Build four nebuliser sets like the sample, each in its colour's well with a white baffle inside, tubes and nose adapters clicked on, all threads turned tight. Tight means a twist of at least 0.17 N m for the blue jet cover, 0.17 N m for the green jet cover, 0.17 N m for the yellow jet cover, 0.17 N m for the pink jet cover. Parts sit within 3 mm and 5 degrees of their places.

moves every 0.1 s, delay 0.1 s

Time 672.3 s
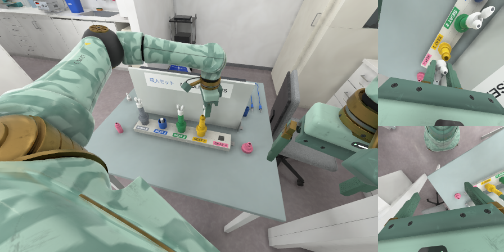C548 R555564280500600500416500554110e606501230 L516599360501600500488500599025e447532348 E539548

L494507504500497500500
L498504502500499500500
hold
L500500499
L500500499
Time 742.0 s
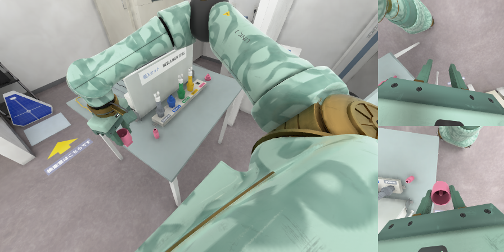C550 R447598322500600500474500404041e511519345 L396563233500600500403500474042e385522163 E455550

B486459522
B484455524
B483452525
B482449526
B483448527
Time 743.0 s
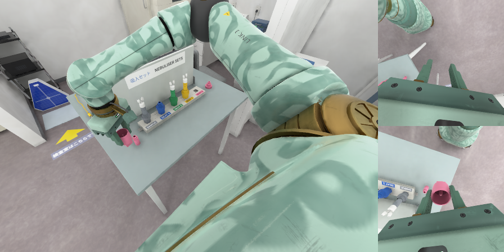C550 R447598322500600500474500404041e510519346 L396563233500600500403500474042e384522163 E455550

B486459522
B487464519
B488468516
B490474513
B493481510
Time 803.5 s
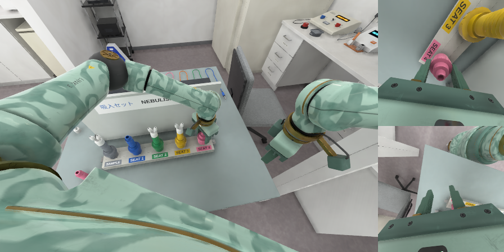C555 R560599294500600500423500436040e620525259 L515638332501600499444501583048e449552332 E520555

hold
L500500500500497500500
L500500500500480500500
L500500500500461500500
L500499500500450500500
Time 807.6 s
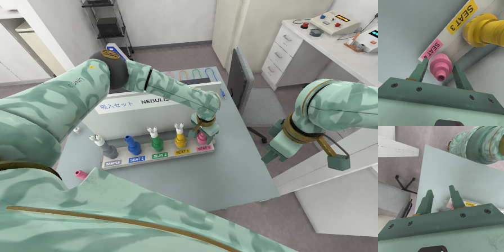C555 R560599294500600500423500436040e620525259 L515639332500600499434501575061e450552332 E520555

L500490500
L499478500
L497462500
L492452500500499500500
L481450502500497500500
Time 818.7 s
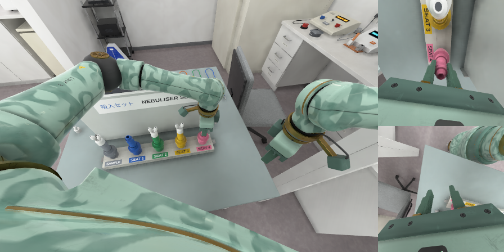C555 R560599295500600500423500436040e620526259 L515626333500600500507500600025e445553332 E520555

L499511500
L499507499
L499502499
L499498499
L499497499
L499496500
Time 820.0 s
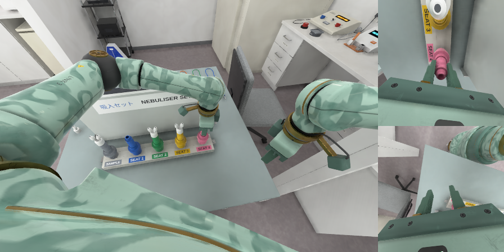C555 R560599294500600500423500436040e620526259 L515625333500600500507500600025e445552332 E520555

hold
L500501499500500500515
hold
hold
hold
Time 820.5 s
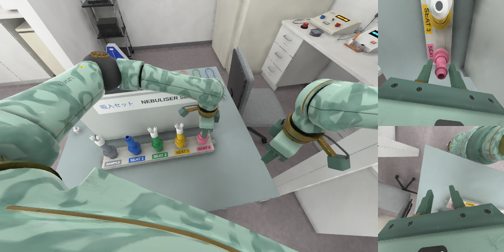C555 R560599294500600500423500436040e620526259 L515626332500600500507500600040e445553332 E520555

hold
hold
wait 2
L499489500
L499477500
L495462499
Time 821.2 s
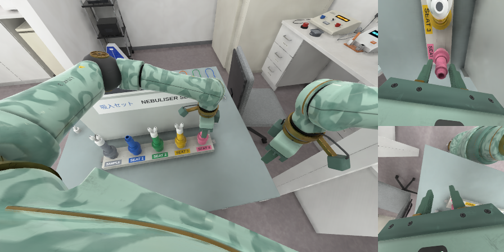C555 R560599294500600500423500436040e620526259 L515624332500600500507500600040e445552332 E520555

L487453498
L472456496500499500500
L458466494500498500500
L448477493500497501500
L444484494499497501503
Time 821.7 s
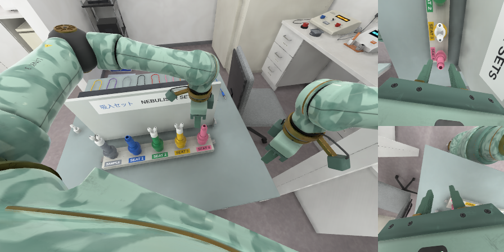C555 R560599294500600500423500436040e620526259 L505604331501600500506500600040e433539333 E520555

L442489494499496501500
L441491495499495501500
L441494495499494501500
L441497496499493501500
L440498496500493501500
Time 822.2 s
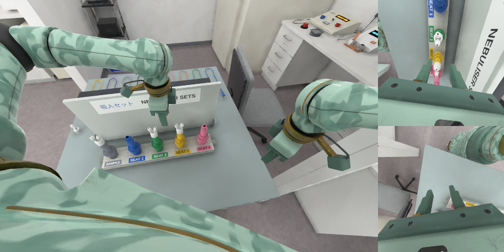C555 R560599294500600500423500436040e620526259 L476598329500600500498500600043e404535324 E520555

L440499497500492501503
L440499497500492500500
L440499496499492500500
L440500494499493501500
L441503491500494501500
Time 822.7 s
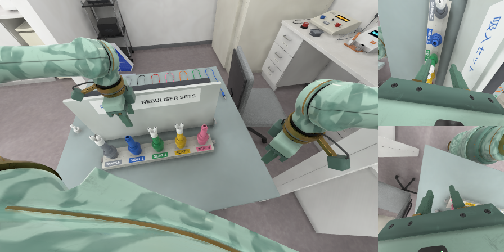C555 R560599294500600500423500436040e620526259 L446597327501600500484500599046e379535300 E520555

L442506488500496501500
L443508486500497501500
L444510483
L445512481e490502443
L446516483499501501500e494505449
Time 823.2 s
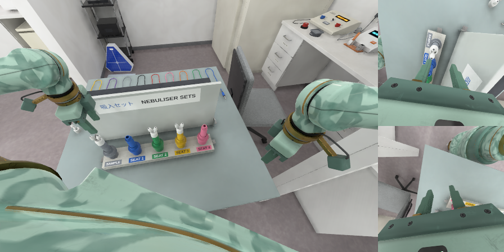C555 R560599294500600500423500436040e620526259 L417600321501600500478500597046e366536270 E520555

L447519487499503501497e498508458
L448524494500506501500e501510472
L450527502500508500500e501510484
L453527513500509500500e500508501
Re500502500 L456526522501510501500e500508515
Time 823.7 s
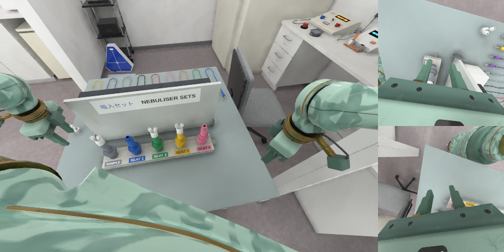C555 R560599294500600500423500436040e620526259 L389612317501600499485501599043e365540251 E520555

L460524532501509501500e501507528
L463521539501507501503e502505539
L467519544501506501500
L469517546501506501500
L471515546501505500500
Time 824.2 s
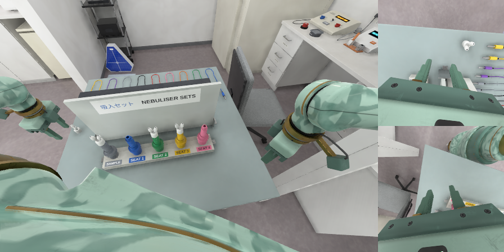C555 R560599295500600500423500436040e620526259 L369625333501600499499501600046e366543266 E520555

L473514544501505500500
L481517533501504501500
L490518520e517501534
L497513509e509506516
L500506503e504505504
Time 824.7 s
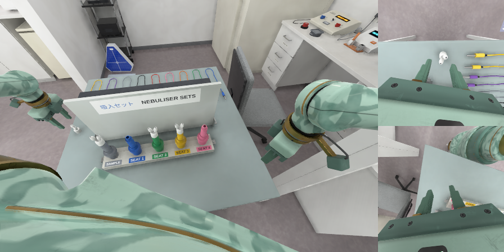C555 R560599294500600500423500436040e620526258 L357634350500600499506501600046e374539292 E520555

L501502501e501502500
L501501500
hold
hold
hold
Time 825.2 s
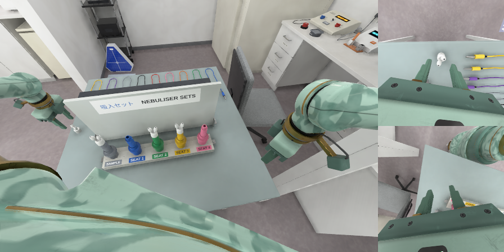C555 R560599294500600500423500436040e620526259 L357635351500600499506501600046e375541294 E520555

hold
L502508500
L504518501501501500495
L504530502
L502536501
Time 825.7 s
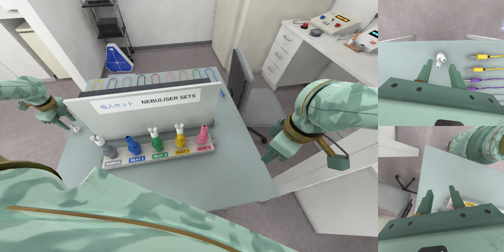C555 R560599294500600500423500436040e620526259 L358640351500600500507500600041e376542295 E520555

L501531500
L500521500
L500509500
hold
L500499499
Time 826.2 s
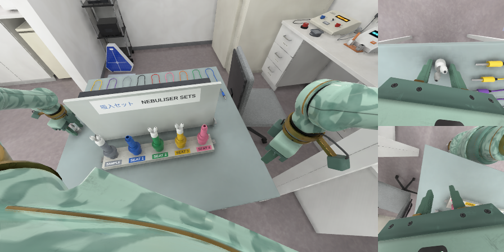C555 R560599294500600500423500436040e620526259 L358652351500600500507500600041e382550302 E520555

L500500499500500500475
hold
hold
hold
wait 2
L500490499
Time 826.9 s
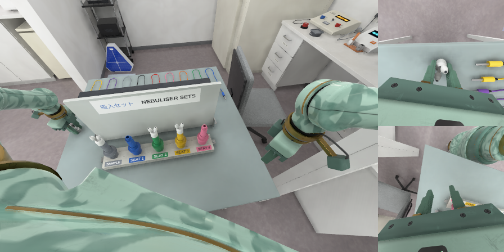C555 R560599294500600500423500436040e620526259 L358652351500600500507500600025e382550302 E520555

L501478497500499500500
L506464490500497500500
L511456480500495500500
L516454473500493500500
L518456469499491499500
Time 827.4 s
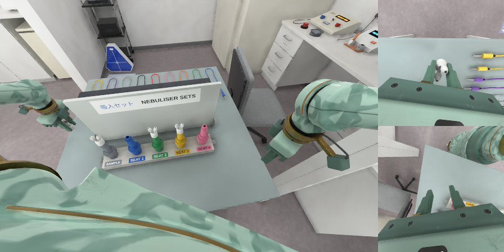C555 R560599294500600500423500436040e620526258 L361637346499600501502499600025e373541291 E520555

L520457467499491499500
L520457467499491499500
L522457468499491499500
L525459470499491499500
L532462473499491500500
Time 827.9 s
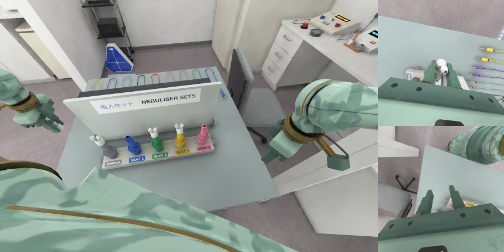C555 R560599294500600500423500436040e620526259 L372614330500600501486499599025e365535265 E520555

L539466477499491499500
L546472483499492499500
L551478487498493499500
L554485491498492499500
L557491494499491499500e501500523
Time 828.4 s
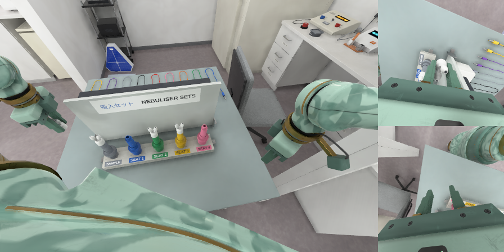C555 R560599294500600500423500436040e620526259 L394599321499600501472499596025e365528256 E520555

L558499496500490499500e503506532
L557505498500489499500e504508538
L556512498499489499500e507512545
L556515500499488499500
L553516500500488499500
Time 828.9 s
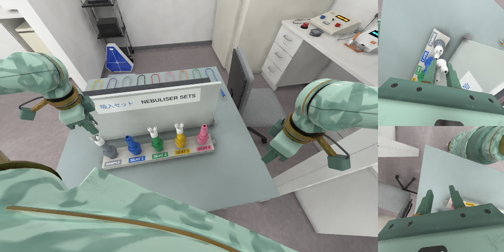C555 R560598294500600500423500436040e620526259 L423601319499600500454500589025e367530273 E520555

L549516500500489499500
L535518500500492499500
L520519500
L508513499500498500500
L502506499
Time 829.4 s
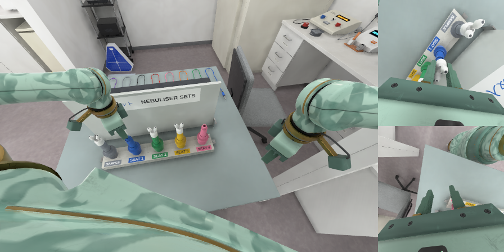C555 R560598294500600500423500436040e620526258 L441610319500600500443500582025e375539293 E520555

hold
L500500500
L500500500
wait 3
L502503500
L503507501
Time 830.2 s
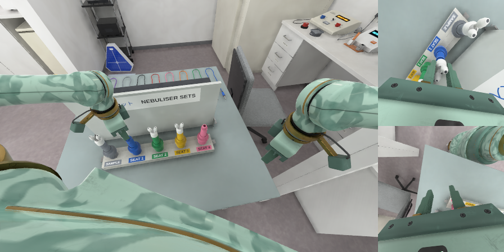C555 R560598294500600500423500436040e620526258 L441611319500600500442500581025e375540295 E520555

L503509501
L501508500
L500505499500500499500
hold
hold
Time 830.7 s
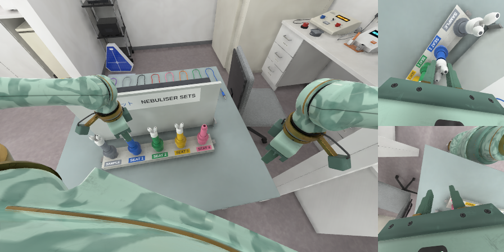C555 R560598294500600500423500436040e620526259 L442614320500600500442500581025e376542296 E520555

hold
L500506500
L499511500
L499515500
L499517500
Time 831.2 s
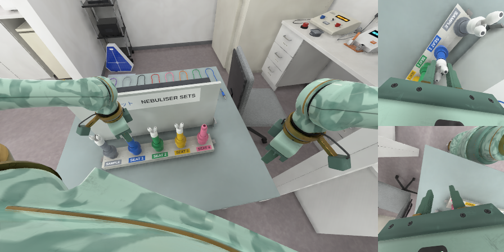C555 R560598294500600500423500436040e620526259 L442615320501600500442500581025e376542296 E520555

L499515500
hold
L499507499
L499503499
L499498500
L499494500
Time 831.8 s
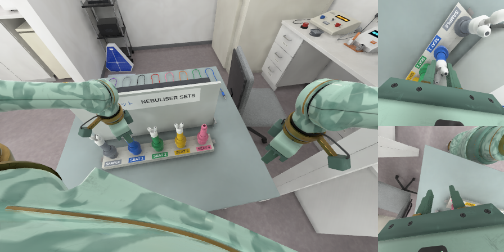C555 R560598294500600500423500436040e620526259 L442617320501600500442500581025e376543296 E520555

L500493499
L500495499
hold
hold
L500499500
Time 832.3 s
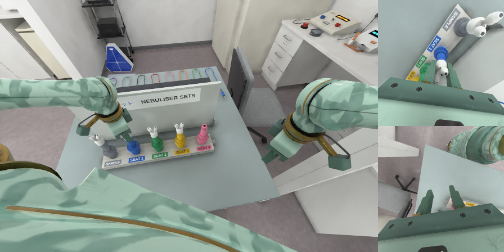C555 R560598294500600500423500436040e620526258 L442615320501600500442501581025e376542296 E520555

hold
hold
hold
L500503499
L500505499
L500505500
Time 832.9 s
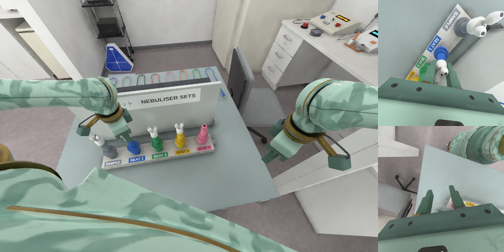C555 R560598294500600500423500436040e620526258 L442616320501600500442501581025e376542296 E520555

L500502500500500500517
hold
hold
L500500500
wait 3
L500490499
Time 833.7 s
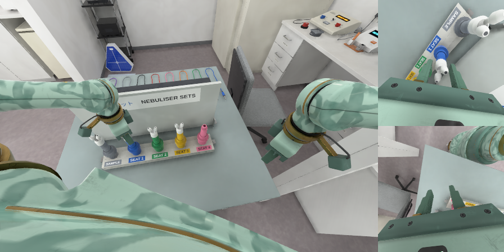C555 R560598294500600500423500436040e620526258 L442617320501600500442501581042e376543296 E520555

L500479499
L500464500
L498453501
L494448506500499500500
L488450513500498500500
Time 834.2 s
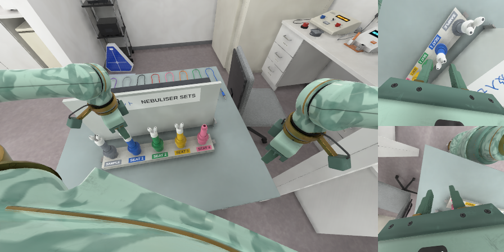C555 R560598294500600500423500436040e620526258 L442604320501600500442500581042e375539294 E520555

L481455521500497500500
L476460527499496500500
L474463530499495500500
L474465530500495500500
L479473524
